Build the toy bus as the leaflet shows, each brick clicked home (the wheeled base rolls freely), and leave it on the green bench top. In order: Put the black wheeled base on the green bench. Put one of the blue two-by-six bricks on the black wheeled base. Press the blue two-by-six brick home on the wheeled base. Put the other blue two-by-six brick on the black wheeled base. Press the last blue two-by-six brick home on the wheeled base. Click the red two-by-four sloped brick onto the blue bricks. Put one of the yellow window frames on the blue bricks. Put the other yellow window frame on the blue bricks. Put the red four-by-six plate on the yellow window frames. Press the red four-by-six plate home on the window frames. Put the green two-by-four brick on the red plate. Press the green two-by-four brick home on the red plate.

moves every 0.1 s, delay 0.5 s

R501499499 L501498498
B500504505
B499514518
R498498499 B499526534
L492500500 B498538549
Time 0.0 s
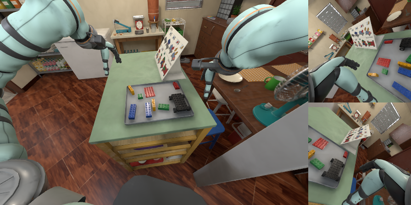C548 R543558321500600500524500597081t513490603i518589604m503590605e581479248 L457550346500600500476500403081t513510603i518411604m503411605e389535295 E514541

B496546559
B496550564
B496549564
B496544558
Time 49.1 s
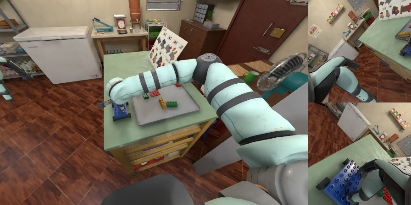C548 R462603337499600498469502595053t512504604i518569605m503568605e542540323 L404550309500600500528500404081t513510603i518411604m503411605e370535232 E483541

hold
Rt500498500i500503500m500504500
Rt500501500i500499500m500498500
Rt500497500i500504500m500506500
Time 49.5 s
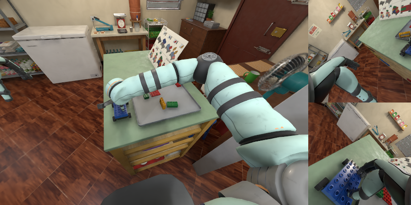C549 R463603337500600500469500595043t513511604i518567605m503567605e543539322 L404550308500600500528500404081t513510603i518411604m503411605e370535230 E483541

Rt500496500i500504500
Rt500495500
R501497499
Rm500501500
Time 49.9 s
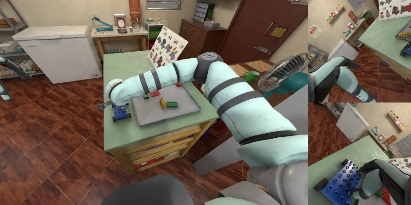C548 R463602337499600501469499595043t513512604i518567605m503567605e543539322 L404550308500600500528500404081t513510603i518411604m503411605e370535230 E483541

R501498499
hold
R501498499
R501496499499500500500
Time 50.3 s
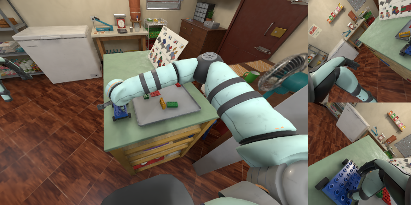C549 R463602337499600501469499595050t513508604i518571605m503571605e543539322 L404550308500600500528500404081t513510603i518411604m503411605e370535230 E483541

R501495499
R501496500499500500500
hold
R501499499
hold
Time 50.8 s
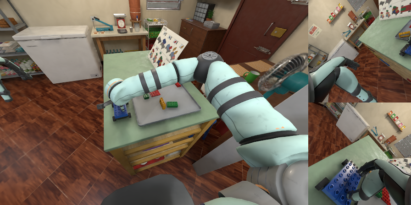C549 R463602336499600501469499595052t513507604i518571605m503571605e543538322 L404550308500600500528500404081t513510603i518411604m503411605e370535230 E483541

hold
R501500499
R502501498
R502502498
R502503498
R502504499
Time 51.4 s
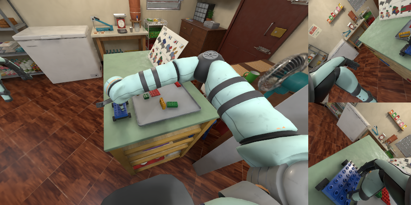C548 R462601336500600500469500595052t513507604i518571605m503571605e543538322 L404550308500600500528500404081t513510603i518411604m503411605e370535230 E483541

R502505499
R502507499499500499500t500501500
R502510500
R502512501
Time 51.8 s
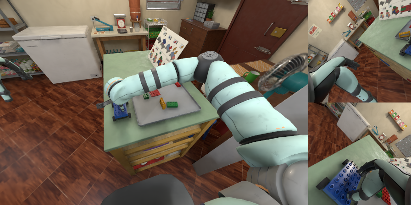C548 R463602336500600500469500595052t513507604i518571605m503571605e543538322 L404550308500600500528500404081t513510603i518411604m503411605e370535230 E483541

R502514501m500501500
R502515501t500503500
R502516500t499503501i500502500m500502501
R502516500
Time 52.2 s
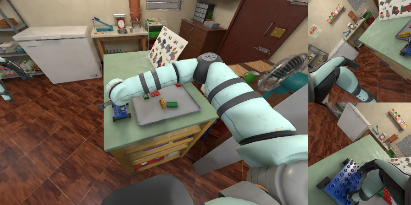C548 R463603336500600499469501595053t513506604i518571605m503571605e542539322 L404550308500600500528500404081t513510603i518411604m503411605e370535230 E483541

Rt499504501
Rm500503501
Ri500503500
hold
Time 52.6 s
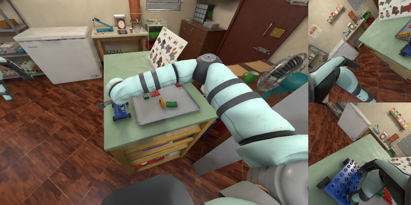C548 R462603337500600498469502595053t513505604i518570605m503570605e542540323 L404550309500600500528500404081t513510603i518411604m503411605e370535232 E483541

Rt500504501
hold
Rt500504502m501503502
hold
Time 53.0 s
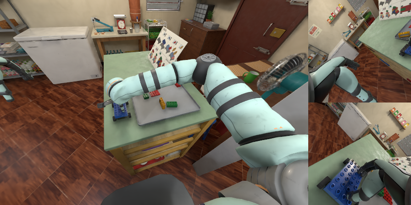C548 R462603337500600498470502595052t513506604i518571605m503571605e542540323 L404550309500600500528500404081t513510603i518411604m503411605e370536232 E483541

R502516500500500499500
R502517501499499499500
R502517501499499499500t499504500
R502517500499500499500
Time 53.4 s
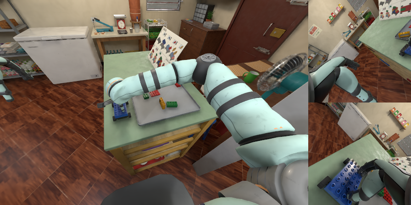C548 R462603337500600497470503595052t513506604i518571605m503571605e542540323 L404550309500600500528500404081t513510603i518411604m503411605e370535232 E483541

R502517500499500499500
R502516500498500499500t499503499
hold
R502516499
